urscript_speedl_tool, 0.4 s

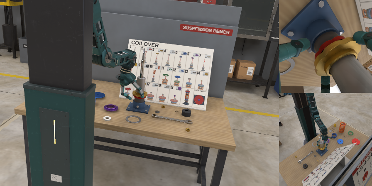R 29 601 1461, 49 86 11, 84 -50 18, 86, tips 0 -37 151, 51 29 153, -51 29 153. Base. Camera 692, 3 37 93, 100 -9 0

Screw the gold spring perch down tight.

speedl(in_tool([0.045, 0.011, 0.008, 0.02, -0.85, 1.45]), a=5)
rq_move(132)
set_thumb([0.000, 0.000, 0.000])
set_index([0.000, 0.000, 0.000])
set_middle([0.000, 0.000, 0.000])
set_base([0.000, 0.000, 0.000])
